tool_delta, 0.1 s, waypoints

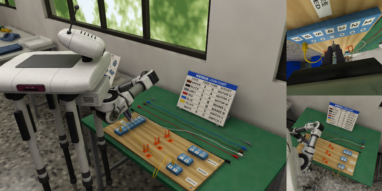R -140 989 1483, 48 71 -51, 72 0 69, 12. Base. Camera 1080, -2 48 88, 100 5 0

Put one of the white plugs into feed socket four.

R510499509500500500488 B500500500
